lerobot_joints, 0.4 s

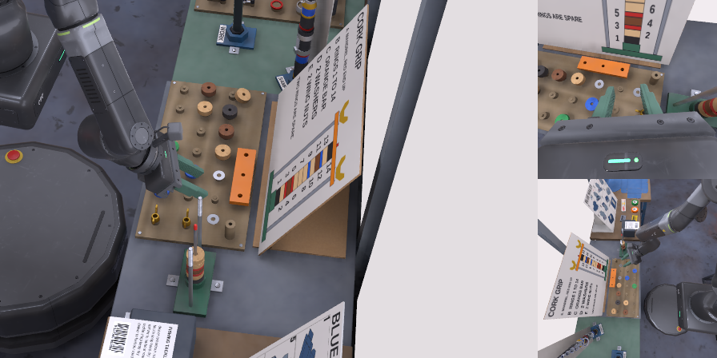R joints 39 50 93 77 39 55, 530 -219 94, 66 26 -71, 37 -93 0, 42. Torso joints 485. Base. Camera 753 -1185 1402, -6 61 -79, 98 18 7
{"j1.pos": 38.6, "j2.pos": 50.5, "j3.pos": 92.8, "j4.pos": 77.1, "j5.pos": 38.9, "j6.pos": 55.4, "grip.pos": 38, "t1.pos": 485.4, "forward.pos": 0.0, "left.pos": 0.0, "turn_left.pos": 0.0}

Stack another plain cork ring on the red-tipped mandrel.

{"j1.pos": 30.0, "j2.pos": 52.9, "j3.pos": 98.6, "j4.pos": 94.1, "j5.pos": 34.5, "j6.pos": 42.0, "grip.pos": 38, "t1.pos": 485.4, "forward.pos": 0.2, "left.pos": 0.1, "turn_left.pos": 0.0}
